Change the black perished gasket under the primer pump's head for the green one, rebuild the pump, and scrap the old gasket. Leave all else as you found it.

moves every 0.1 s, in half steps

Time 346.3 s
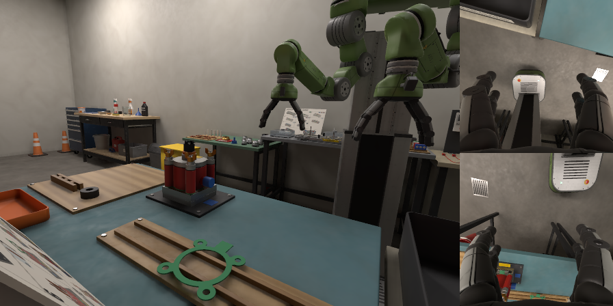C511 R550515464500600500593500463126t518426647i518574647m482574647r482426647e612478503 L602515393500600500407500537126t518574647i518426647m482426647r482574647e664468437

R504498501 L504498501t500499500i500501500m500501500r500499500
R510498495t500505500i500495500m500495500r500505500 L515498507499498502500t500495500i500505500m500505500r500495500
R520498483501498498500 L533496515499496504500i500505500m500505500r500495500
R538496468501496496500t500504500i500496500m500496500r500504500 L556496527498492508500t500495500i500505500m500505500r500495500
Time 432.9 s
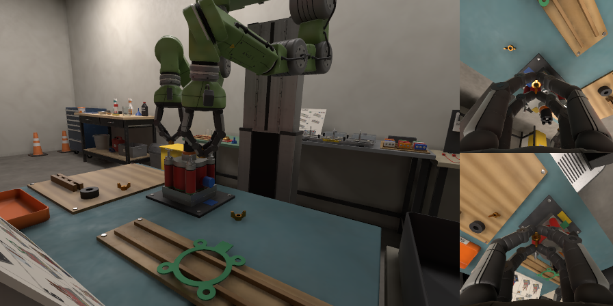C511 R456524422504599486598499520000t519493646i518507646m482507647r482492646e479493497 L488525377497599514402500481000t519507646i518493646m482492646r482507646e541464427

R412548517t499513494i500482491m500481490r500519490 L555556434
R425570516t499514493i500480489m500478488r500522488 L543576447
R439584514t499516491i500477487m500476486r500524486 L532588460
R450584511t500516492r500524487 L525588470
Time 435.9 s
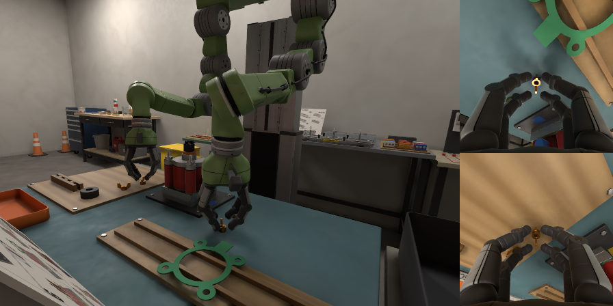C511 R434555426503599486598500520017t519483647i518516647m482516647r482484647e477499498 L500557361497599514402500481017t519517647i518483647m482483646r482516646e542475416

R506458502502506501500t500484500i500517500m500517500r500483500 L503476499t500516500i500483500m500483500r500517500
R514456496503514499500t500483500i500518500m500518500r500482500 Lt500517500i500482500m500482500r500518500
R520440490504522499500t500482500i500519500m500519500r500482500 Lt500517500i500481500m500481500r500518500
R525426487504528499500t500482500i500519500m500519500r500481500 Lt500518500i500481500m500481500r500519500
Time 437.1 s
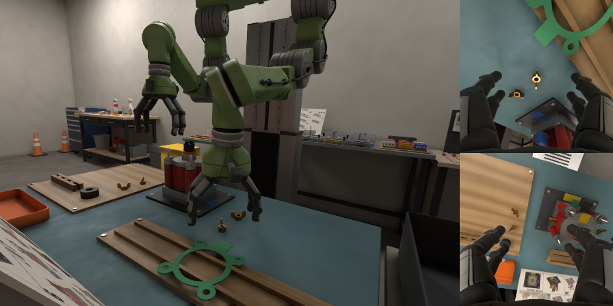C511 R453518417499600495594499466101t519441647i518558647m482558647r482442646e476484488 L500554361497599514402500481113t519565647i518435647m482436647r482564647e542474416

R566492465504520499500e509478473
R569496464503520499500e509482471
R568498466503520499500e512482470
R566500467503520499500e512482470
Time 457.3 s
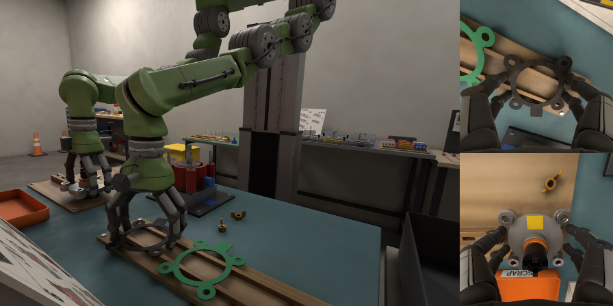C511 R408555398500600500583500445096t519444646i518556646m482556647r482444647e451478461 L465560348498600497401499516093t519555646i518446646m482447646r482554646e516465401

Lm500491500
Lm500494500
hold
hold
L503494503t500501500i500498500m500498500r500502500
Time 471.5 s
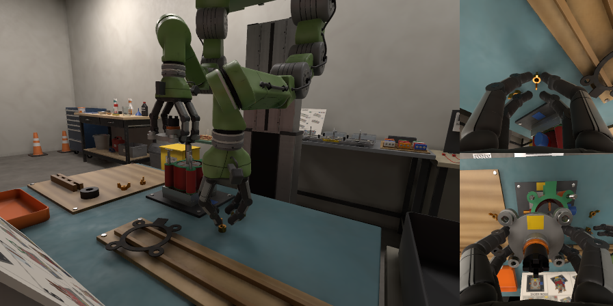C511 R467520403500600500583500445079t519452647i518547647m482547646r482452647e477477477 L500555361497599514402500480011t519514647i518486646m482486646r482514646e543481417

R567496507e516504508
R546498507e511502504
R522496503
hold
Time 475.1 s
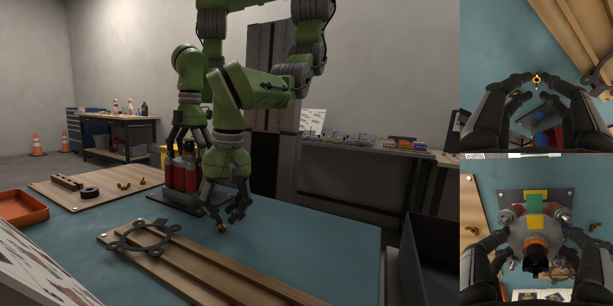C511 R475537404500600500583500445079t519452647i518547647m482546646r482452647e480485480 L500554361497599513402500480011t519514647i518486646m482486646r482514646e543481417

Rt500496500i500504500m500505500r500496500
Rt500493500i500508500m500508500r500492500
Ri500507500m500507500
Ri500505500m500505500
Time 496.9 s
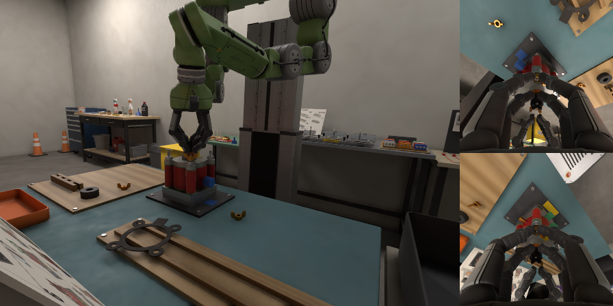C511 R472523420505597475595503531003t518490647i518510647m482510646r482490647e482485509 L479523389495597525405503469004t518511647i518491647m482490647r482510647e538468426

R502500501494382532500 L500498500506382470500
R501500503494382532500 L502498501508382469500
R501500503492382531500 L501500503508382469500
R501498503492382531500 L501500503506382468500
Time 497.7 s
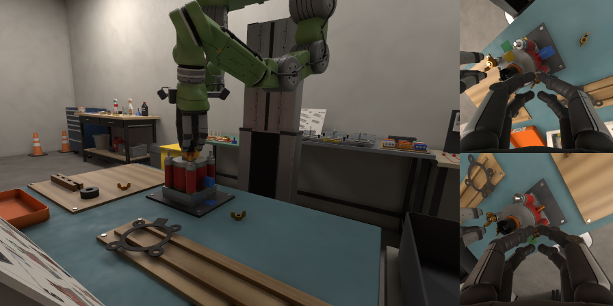C511 R472523420505597475449524583003t518490647i518510647m482510646r482490647e482479510 L479523389495597525550524417004t518511647i518491647m482490647r482510647e537476425

R503518497492382531500 L500520506506382468500
R504534493493390529500 L500536513505390472500
R504528495496430518500 L499526510504430482500
R501510498498474506500 L501510504502474494500
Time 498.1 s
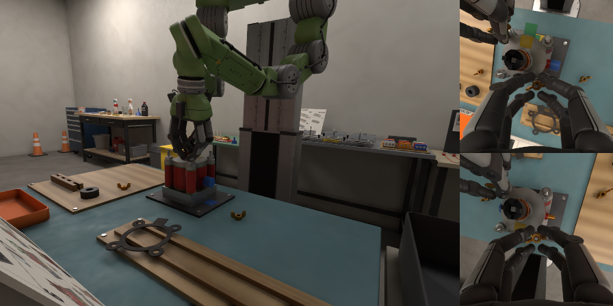C511 R472529419505597475408514535003t518490647i518510647m482510646r482490647e482478510 L478528390495597525592514464003t518510647i518491647m482490647r482510647e537481426

R500500500499496502500
L504500501500500500500
hold
R501498503499508497500 L501498503499508502500
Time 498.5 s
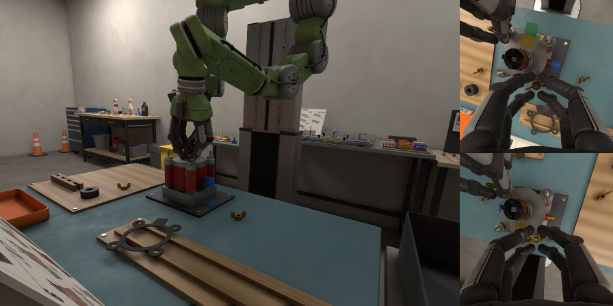C511 R472529419505597475407514535003t518490647i518510647m482510646r482490647e482478510 L478529390495597526592514464003t518510647i518491647m482490647r482510647e537482426

R501498503502548486500 L499498502496548511500
R501500503504592476500 L499500502494590523500
R502498501506614470500 L502498501494612530500
R504500501506616468500 L502498501494618532500
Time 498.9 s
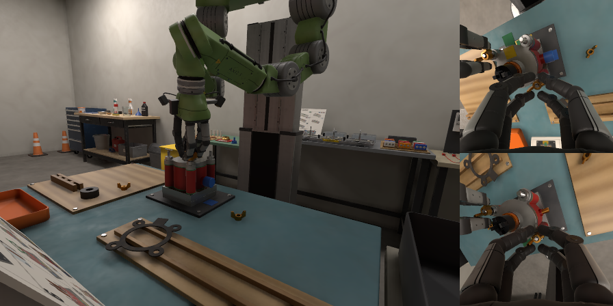C511 R472528419505596474451525584003t518490647i518510647m482510646r482490647e482480510 L478528390495597525549524416003t519510647i518491647m482490647r482510647e537479426

R502500501506618468500 L502500501494620532500e502476501
R502500501508618469500 L502500501494618532500
R502498501508618469500 L501498503494618532500
R500498500506618468500 L501498503494618532500
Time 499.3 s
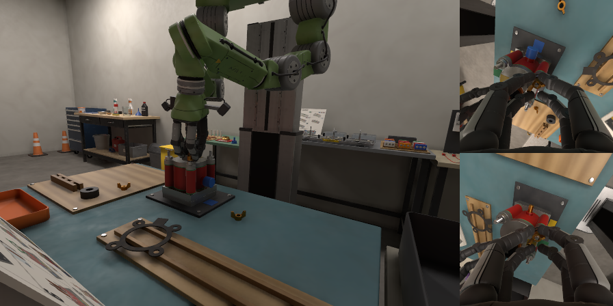C511 R472529419505597475536522591004t518490647i518510647m482510646r482491647e482483509 L478529390495597525463522410003t518510647i518491647m482490647r482510647e538475426

R499498502506618470500 L501498503494618532500
R501498503506618470500r500499500 L502500501494618532500
R501500503506618468500e499506497 L502500501494618532500
R501500503506618468500 L502500501494618532500
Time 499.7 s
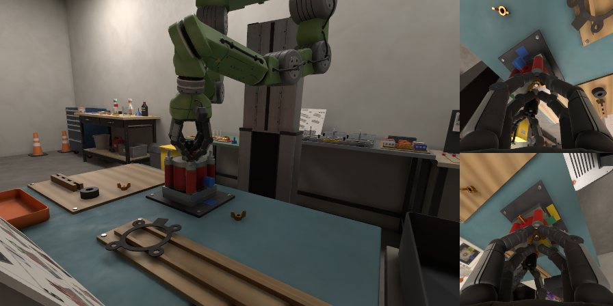C511 R472528419505596474595503531004t518490647i518510647m482510646r482491646e482486509 L478529390495596526405503470003t518510647i518491647m482491646r482510647e538472426

R499500502506620468500r500498500 L502500501492618531500t500500499m500499500
R502502501506618468500 L502500501492618531500
R502502501507618466500 L502500501494618532500
R501498503507602471500r500497501 L501498498495602528500t500500501
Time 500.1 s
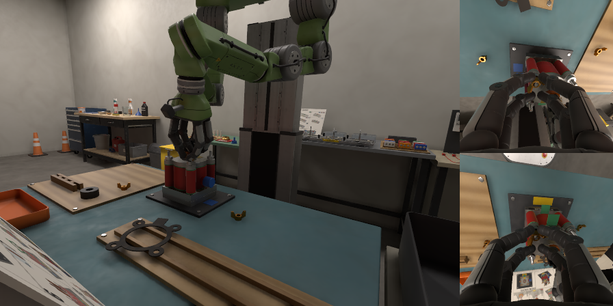C511 R472529419505596474584482449003t518490647i518510647m482510646r482491646e482488508 L478529390495597526416482552003t518510646i518491647m482491646r482510647e538469427

R500480506502524494500 L502480494498522508500m500497501
R498464512496436518500 L503462490503436484500
R501470511494390530500 L502468494505392472500
R503486505494382532500r500501500e501478503 L502488501506382468500m500500501e497504497
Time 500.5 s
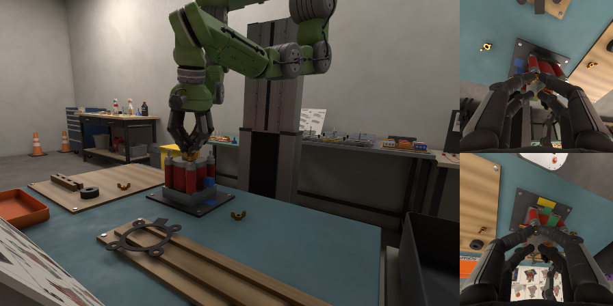C511 R472523420505597474599492489003t518490647i518510647m482510646r482489647e482486509 L478524389495597525401492512003t518510647i518491647m482489647r482510647e538467426

R502498501494382532500e501482503 L501498503506382468500m500501500
R500498500494382532500 L500498500506382468500
R500500500494382532500 L502498501506382468500
R501500503494382532500 L501498503506382470500
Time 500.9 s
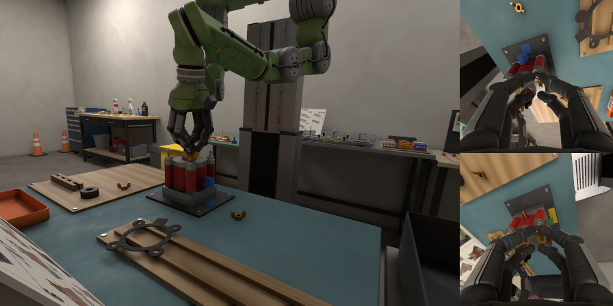C511 R472523420505597475572514568003t518490647i518510647m482510646r482490647e482483509 L478523389495597525427514433003t518510647i518491647m482490647r482510647e537470426

R501500503494382532500 L501500503506382470500
R501498503492382531500e501480504 L501500503506382468500
R501498503494382532500 L502498501506382468500
R502498501494382532500 L502498501506382468500
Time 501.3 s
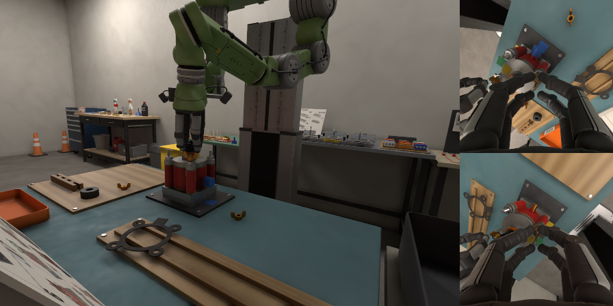C511 R472523420505597475491526596003t518490647i518510647m482510646r482490647e482479510 L478523389495597525508525404003t518510647i518491647m482490647r482510647e537474425

R502498501494382532500e500496500 L502498501506382470500
R502502501494382532500 L501504503506382470500e496514499
R503520497494382532500e501502498 L500520506508382469500e500506500
R502534492493390527500 L499532510507390473500
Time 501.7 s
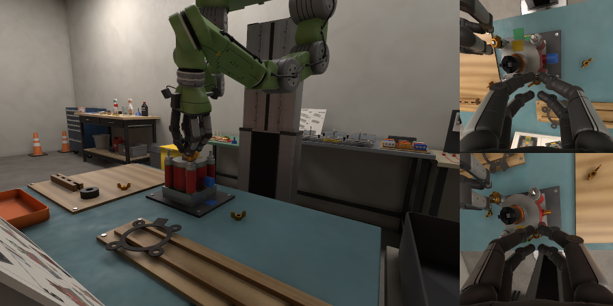C511 R472526419505597475418518554003t518490647i518510647m482510646r482490647e482478510 L478526389495597526582518446003t518510647i518491647m482490647r482510647e537477425

R502528494496430518500e499506497 L501530511504430482500e501534504
R501508498498474508500 L501510504500474494500
L501500503
L501498503500500500500
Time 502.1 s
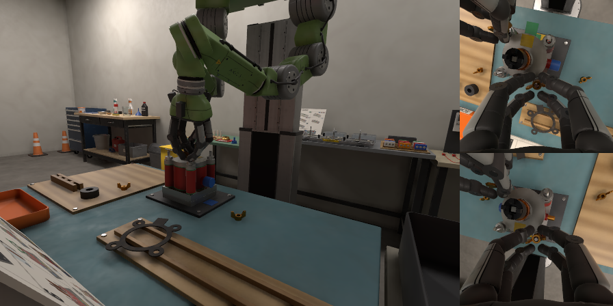C511 R472529419505597475407514535003t518490647i518510647m482510646r482490647e482479510 L478529390495597525592514464003t518510647i518491647m482490647r482510647e537482426

R503500503501508498500 L501498503499508502500
R502500501502548488500 L502498501498548512500
R502498501504590476500 L502498501496590524500
R501500503506612470500 L502500501494612530500
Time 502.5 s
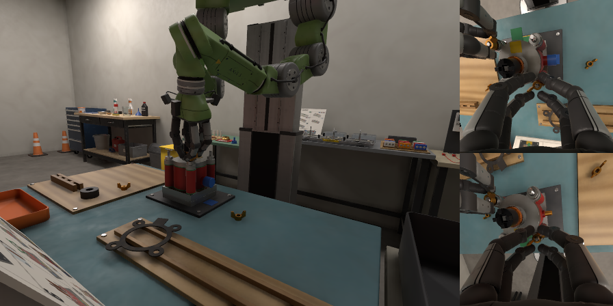C511 R472529419505596474433522571003t518490647i518510647m482510646r482490646e482480510 L478529390495596526567522429003t519510647i518491647m482490647r482510647e537480426

R502500501506618468500 L502500501492618531500
R502500501506618468500 L501500503494618532500t500501500
R502498501506618468500 L501498503494618532500
R501498503506618468500 L502498501494618532500
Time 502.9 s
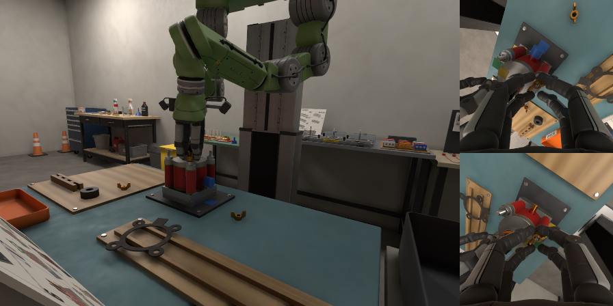C511 R472529419505596474515525596003t518490647i518510646m482510646r482490646e482483509 L478529390495597525484524404003t519510647i518491647m482490647r482510647e538477426

R501500503506618468500i500501500 L502498501494618532500
R499500502508618469500e499506496 L502500501494618532500
R500500500508618469500 L502500501494618532500
R502500501506620468500 L502500501492618531500
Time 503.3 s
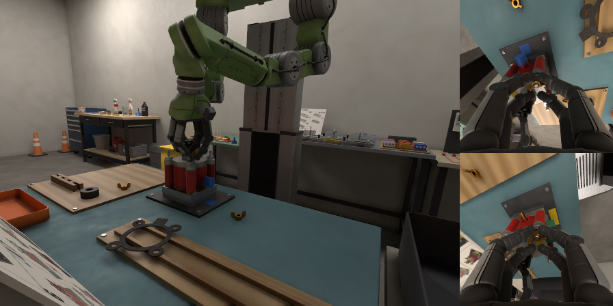C511 R472529418505597474586509550004t518490647i518510646m482510646r482491646e482485509 L478529390495596526413509451003t519510647i518491647m482490647r482510647e538473426

R501500503506620468500 L501500503494618532500
R501500503506618468500 L502500501494618532500
R501502503508618469500r500498501 L502500501494618532500
R502502501508618469500 L502500501494618532500
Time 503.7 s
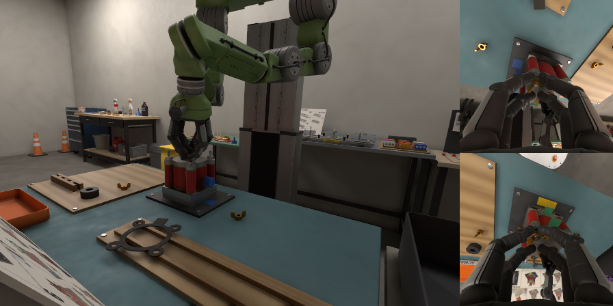C511 R472529419505597474593487467004t518490647i518510646m482510646r482491646e482488508 L478529390495597526407487534004t519510647i518491647m482491646r482510647e538469426

R501498503505602472500 L503498499493602527500m500498501
R500480506500522494500r500497501 L502480494498524508500
R498464512497436516500 L503462490503436484500m500497501
R501470511495392528500e501472504 L502468494505390472500
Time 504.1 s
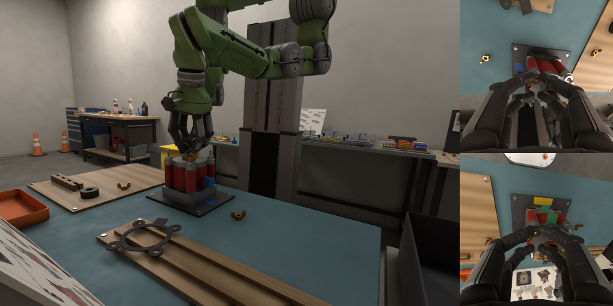C511 R472524420505596474594486468004t518490647i518510646m482510646r482489647e482488508 L478524389495597525406486532004t519510647i518491647m482489647r482510647e538467426

R501488504494382532500r500501500 L502486501506382468500m500500499
R502498501494382532500 L501498503506382468500m500501500
R502498501494382532500 L502500501506382468500m500501500
R502498501492382531500 L502500501506382468500
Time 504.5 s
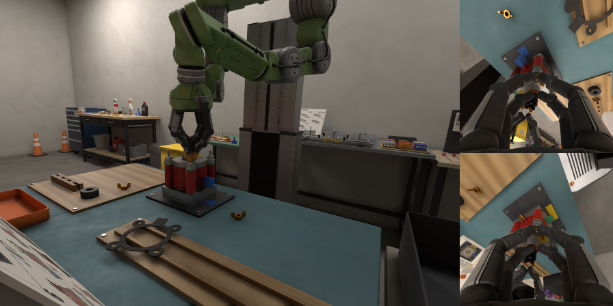C511 R472523420505597475586509551004t518490647i518510646m482510646r482490647e482484509 L479524389495597525414509449004t519510647i518491647m482490647r482510647e537470426

R502500501492382531500 L502500501506382468500
R501500503494382532500 L499498502506382470500
R501498503494382532500 L501498503506382470500
R501498503494380532500 L501500503506382468500
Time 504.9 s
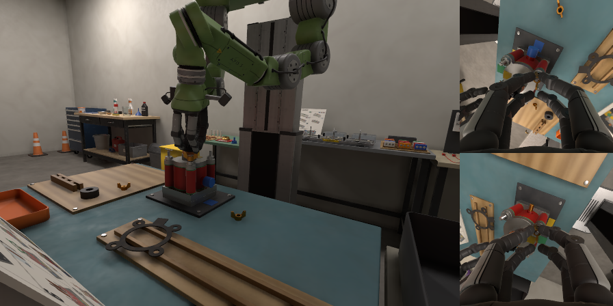C511 R472524420505597475514524596004t518490647i518510646m482510646r482490647e482481510 L479524389495597525486524404004t519510647i518491647m482490647r482510647e537474425

R501498503492382531500e501480504 L502498501506384468500
R502498501492382531500 L502498501506384468500e497508497
R500504500492382531500e500494500 L501502503506382470500
R501520496494382532500 L499520508506382470500e503522503
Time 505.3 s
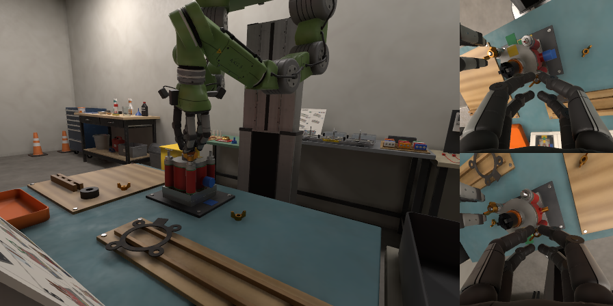C511 R472524420505597474432522570004t518490647i518510646m482510646r482490647e482478510 L478524389495597525568522430004t519510647i518491647m482490647r482510647e537478425

R504534493494390530500 L498536512507390471500
R504526493496430520500 L499526508504428480500
R501512498498472508500
hold
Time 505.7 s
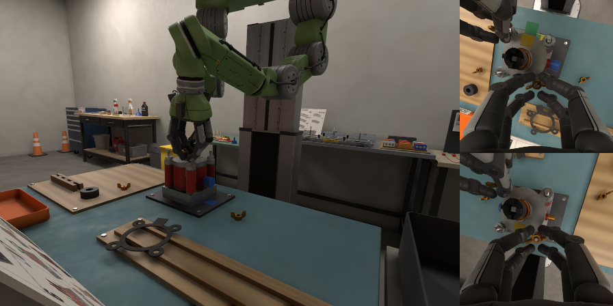C511 R472529418505597475407514534004t518490647i518510646m482510646r482490647e482479510 L478529390495597525593514465004t519510647i518491647m482490647r482510647e537482426

hold
hold
L501500503
R502498501501526492500 L501500503499526508500
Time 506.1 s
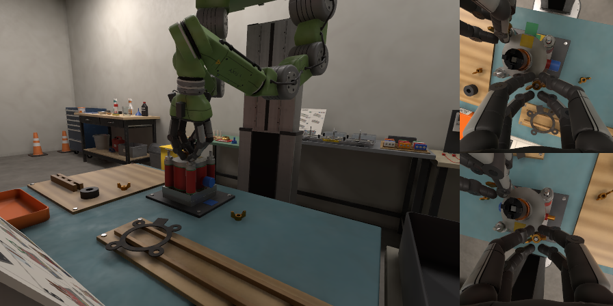C511 R472529419505597475408515536004t518490647i518510646m482510646r482490647e482479510 L478529390495597525592514463004t519510647i518491647m482490647r482510647e537482426

R502498501504572480500 L502500501496570520500
R502498501507606473500 L502500501495604528500
R502500501506616470500 L501498503494616532500
R501500503506618470500 L502498501494618532500
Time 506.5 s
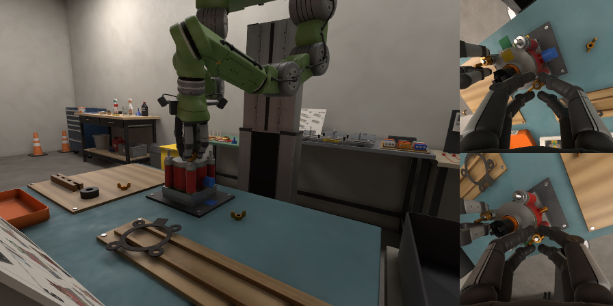C511 R472529419505596474461526588004t518490647i518510646m482510646r482490647e482481510 L478529390495597526539526411003t519510647i518491647m482490647r482510647e537480426

R501498503506620468500 L502500501492618531500
R502498501506618468500i500500501 L501500503492618531500t499500500
R502500501506618468500 L501498503494618532500
R502500501506618468500i500499500r500500499 L501498503494618532500
